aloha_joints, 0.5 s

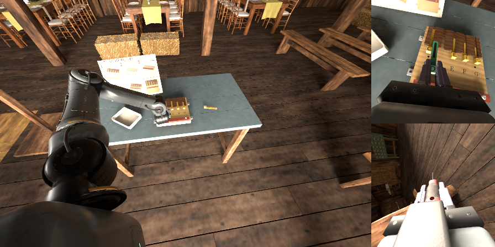R joints 47 131 -101 129 -19 -51 -130, 116 -715 165, 12 -75 -65, -35 58 -74, 32. L joints 83 95 -117 110 -54 -60 -4, 312 678 83, 19 74 -65, 97 -24 0, 15. Torso joints 475. Head 64 53. Camera 192 67 751, 26 55 -80, 90 -43 0
[1.443, 1.653, -2.045, 1.918, -0.935, -1.043, -0.075, 0.16, 0.822, 2.278, -1.766, 2.249, -0.338, -0.884, -2.264, 0.34, 0.475, 1.125, 0.919]

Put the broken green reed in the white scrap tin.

[1.523, 1.882, -2.043, 1.898, -1.216, -0.981, 0.185, 0.00, 0.822, 2.278, -1.766, 2.249, -0.338, -0.886, -2.263, 0.00, 0.475, 1.124, 0.919]
